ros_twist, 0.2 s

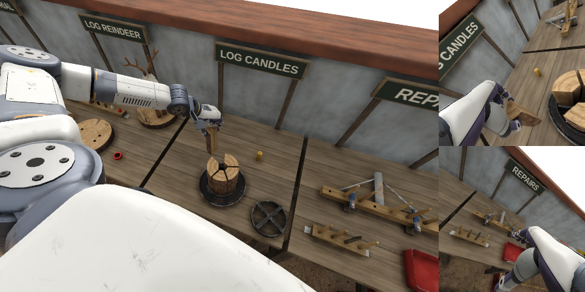R 356 -353 1130, 0 0 -100, 100 0 0, 96, tips 15 -12 123, 21 106 124, 4 106 125, -13 107 122, -28 104 102. L 500 351 996, 0 0 -100, -92 40 0, 25, tips 15 -20 124, 15 -73 125, 6 -45 63, -10 -42 56, -22 -41 51. Base. Head 35 55. Camera 109 42 1601, 47 33 -82, 57 -82 0

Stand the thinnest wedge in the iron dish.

right_twist: {linear: {x: 0.000, y: 0.000, z: 0.000}, angular: {x: 0.00, y: 0.00, z: 0.00}}
right_gripper: {position: 0.096}
right_thumb: {thumb_x: 0.000, thumb_y: 0.000, thumb_z: 0.000}
right_index: {index_x: 0.000, index_y: 0.000, index_z: 0.000}
right_middle: {middle_x: 0.000, middle_y: 0.000, middle_z: 0.000}
right_ring: {ring_x: 0.000, ring_y: 0.000, ring_z: 0.000}
right_little: {little_x: 0.000, little_y: 0.000, little_z: 0.000}
left_twist: {linear: {x: -0.025, y: -0.031, z: 0.001}, angular: {x: 0.01, y: 0.01, z: -0.93}}
left_gripper: {position: 0.010}
left_thumb: {thumb_x: 0.000, thumb_y: 0.000, thumb_z: 0.000}
left_index: {index_x: 0.000, index_y: 0.000, index_z: 0.000}
left_middle: {middle_x: 0.000, middle_y: 0.000, middle_z: 0.000}
left_ring: {ring_x: 0.000, ring_y: 0.000, ring_z: 0.000}
left_little: {little_x: 0.000, little_y: 0.000, little_z: 0.000}
cmd_vel: {linear: {x: 0.000, y: 0.000}, angular: {z: 0.00}}
head: {pan: 0.00, tilt: 0.00}
